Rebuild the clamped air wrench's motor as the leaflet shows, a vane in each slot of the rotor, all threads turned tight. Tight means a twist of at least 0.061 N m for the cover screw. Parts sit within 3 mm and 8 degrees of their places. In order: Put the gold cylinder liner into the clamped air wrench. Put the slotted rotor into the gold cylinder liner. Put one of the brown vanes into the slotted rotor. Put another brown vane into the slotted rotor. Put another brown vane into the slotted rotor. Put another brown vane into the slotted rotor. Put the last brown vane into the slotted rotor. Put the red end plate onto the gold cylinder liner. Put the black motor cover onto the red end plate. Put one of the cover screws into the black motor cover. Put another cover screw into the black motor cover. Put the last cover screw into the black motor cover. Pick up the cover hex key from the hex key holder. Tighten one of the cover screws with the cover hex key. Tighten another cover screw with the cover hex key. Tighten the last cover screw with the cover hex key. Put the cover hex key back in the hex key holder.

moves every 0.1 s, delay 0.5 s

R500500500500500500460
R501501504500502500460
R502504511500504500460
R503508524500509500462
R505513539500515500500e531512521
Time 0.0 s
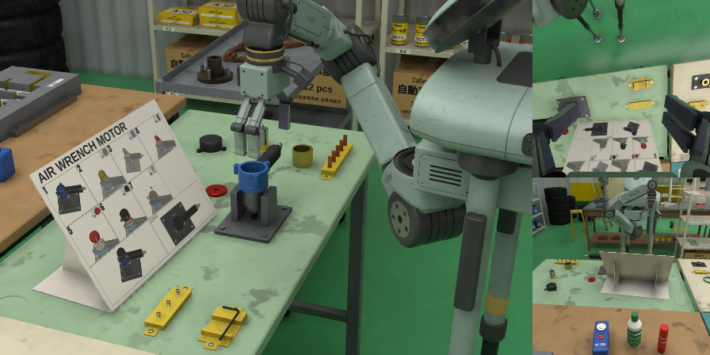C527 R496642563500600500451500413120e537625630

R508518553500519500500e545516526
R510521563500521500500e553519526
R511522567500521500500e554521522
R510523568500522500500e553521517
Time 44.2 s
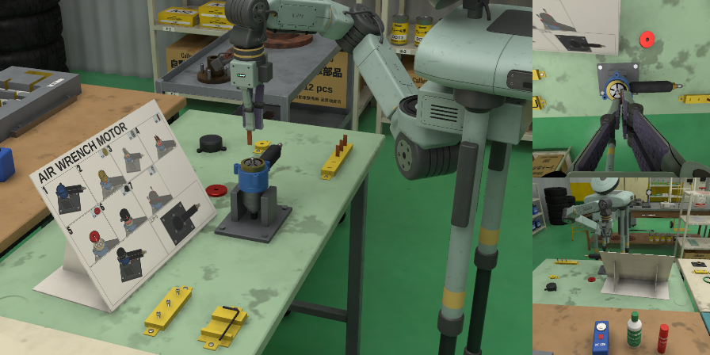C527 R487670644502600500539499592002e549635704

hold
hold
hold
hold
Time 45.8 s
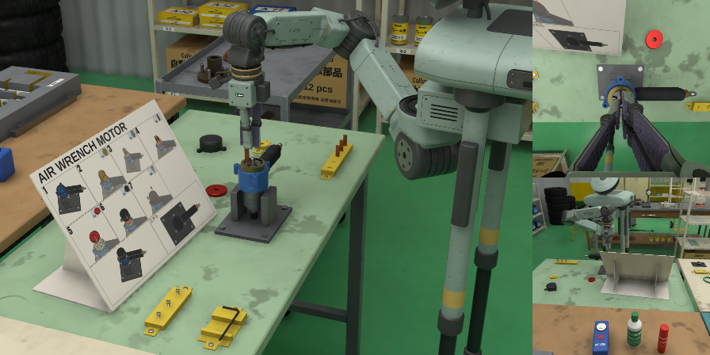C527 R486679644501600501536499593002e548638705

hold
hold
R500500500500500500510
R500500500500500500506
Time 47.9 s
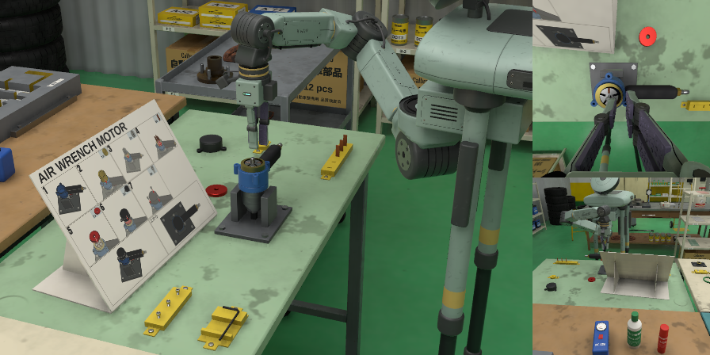C527 R493678653501600501536499593015e558641710

R540514554e569503491
R540515554500500499500e565504487
R540517554e561503482
R539520553e554507482
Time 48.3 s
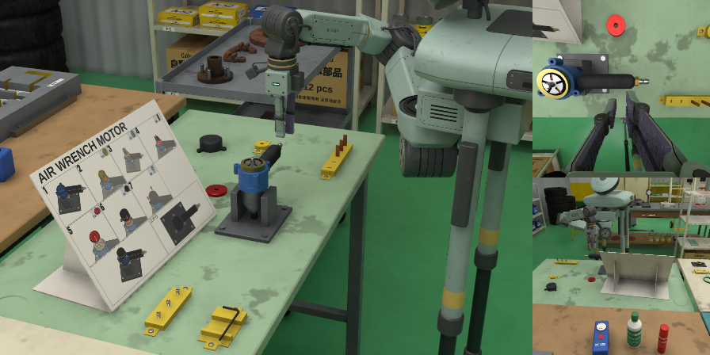C527 R509682675500600500536500593015e585648717

R538523551e546505480
R536527549500500500500e540512483
R529532540
R522536531
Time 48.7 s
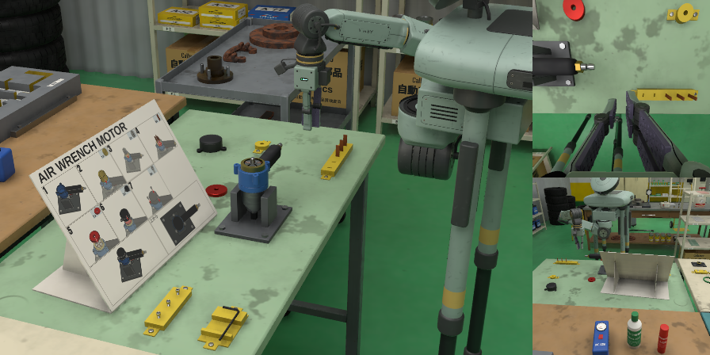C527 R526688697500600500536500593015e612651712

R512535518
R505530507
R500522501
R499515500
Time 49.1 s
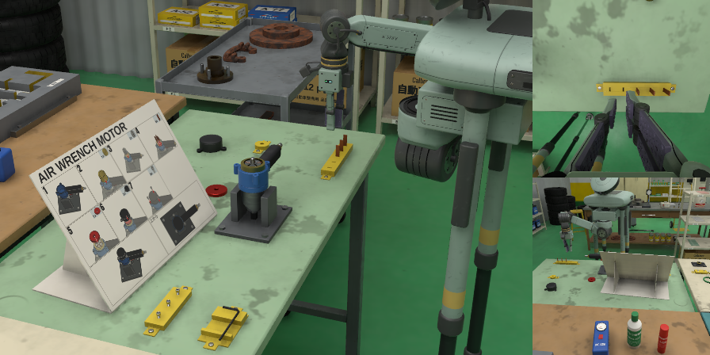C527 R542701718500600499536501593015e628656706

R499507500
R500503499
hold
R500500500
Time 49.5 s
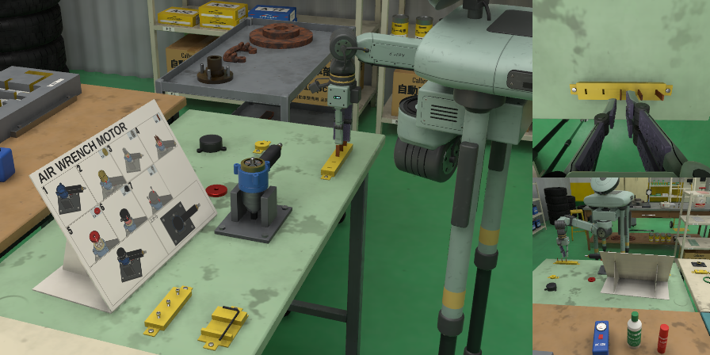C527 R544712721500600499536501593015e632663705

hold
hold
hold
hold
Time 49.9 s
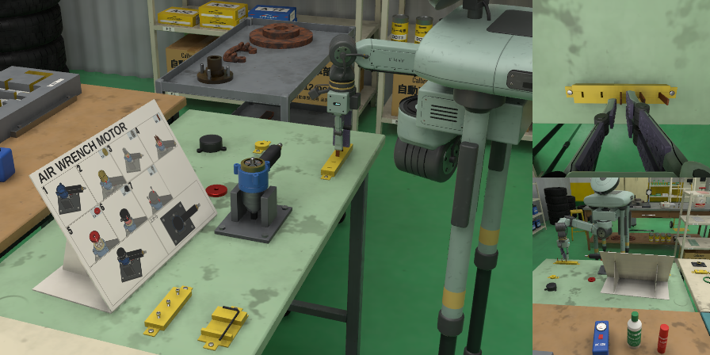C527 R544713721500600500536500593015e632664705

R500500500500500500485
hold
hold
hold
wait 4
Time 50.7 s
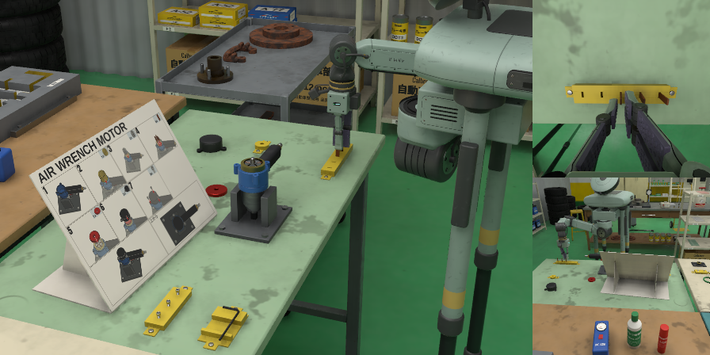C527 R544713721500600500536500593004e632664705

hold
hold
R500493500
R499485499
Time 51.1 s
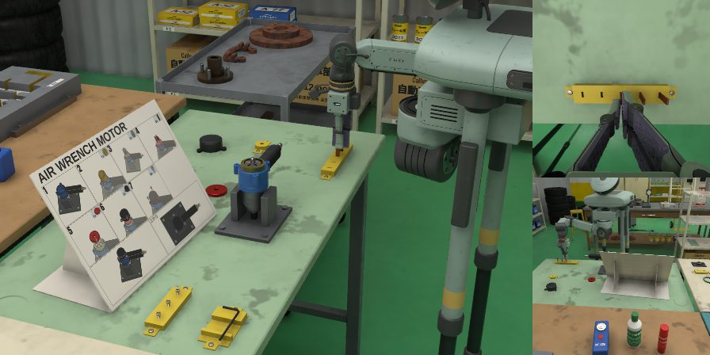C527 R544713721500600500536500593002e632664705

R497473495500497500500
R492464490500492500500
R483458478500483500500
R475456467500474500500
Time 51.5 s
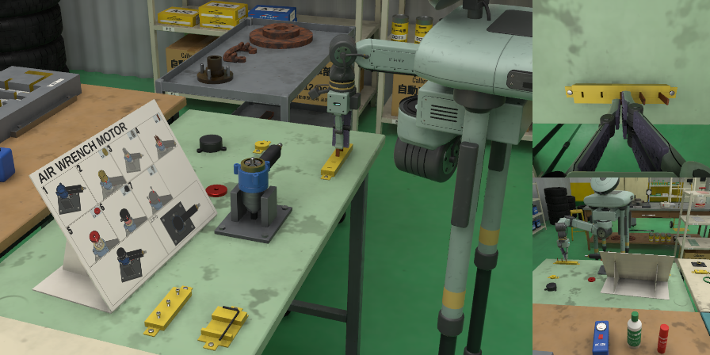C527 R544712721500600500536500593002e632664705

R468459458500467500500
R465463454499464500500
R463468452499464499500
R462470450499463500500
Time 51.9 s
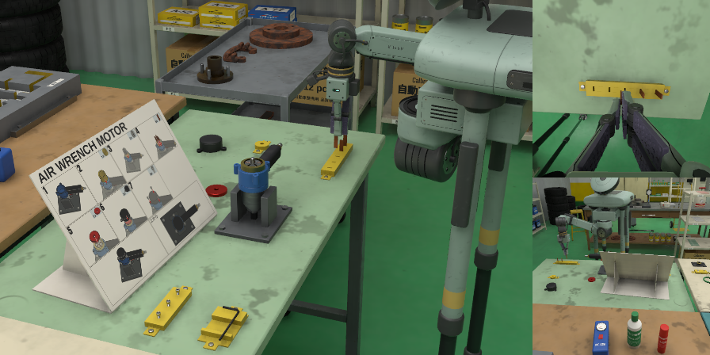C527 R540699717500600500525500597002e628657706

R461472449499462500500
R461473449499462500500
R461476450499464500500
R461478449499464501500
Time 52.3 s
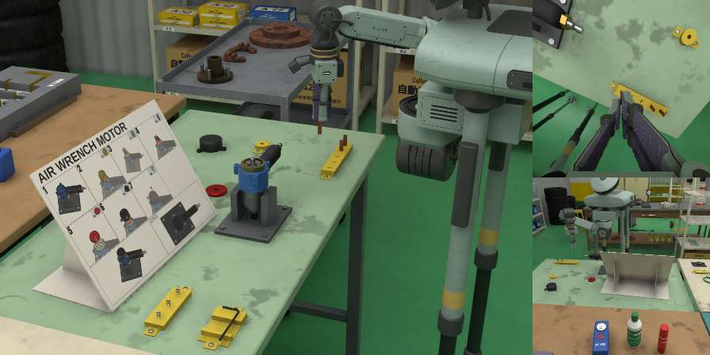C527 R525682696500600500471500596002e612650711

R460480447499463501500
R461484449499464501500
R463492451499465501500
R467502457500469501500
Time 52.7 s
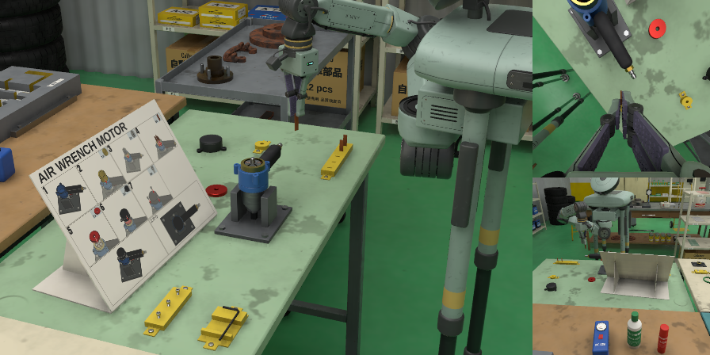C527 R509671675501600500426501567002e587643714

R477515471500479501500
R487524484499487501500
R495523495
R498516499500498500500
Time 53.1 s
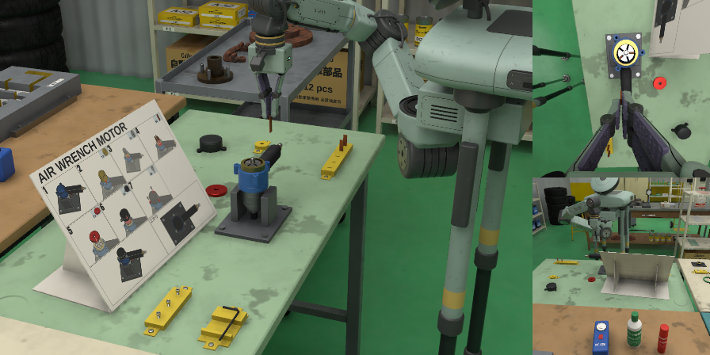C527 R493666654501600499403501523002e559640710

R500508500500500500500
hold
hold
hold
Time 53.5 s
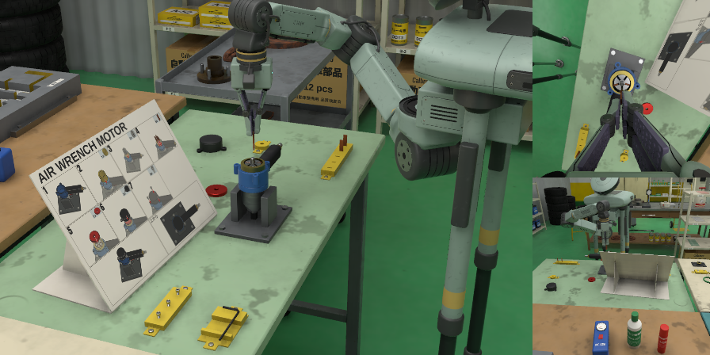C527 R488673648500600499400500506002e549644708

hold
hold
hold
R500501500
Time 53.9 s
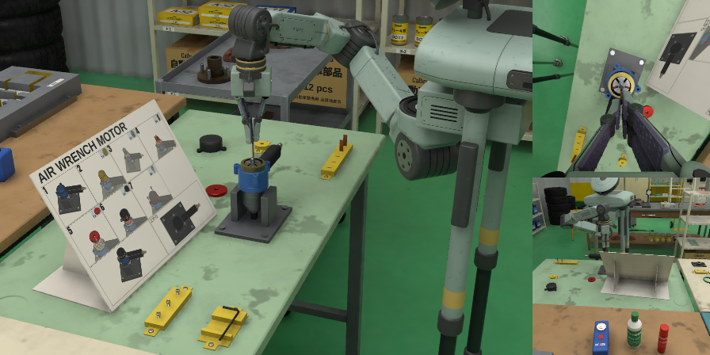C527 R488675648500600499400500506002e549645709

R500503500501499501500
R500504500
R500505500
R500505500500499500500
R500507500
R500509500
R500511500
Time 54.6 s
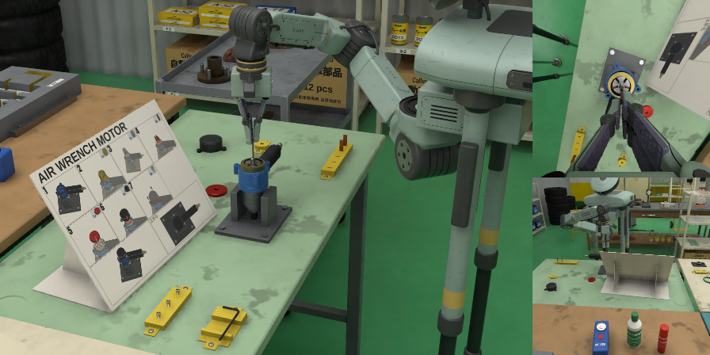C527 R488676648499600499400499506002e549645709

R500511500
R500509499
R500505500
R500502500
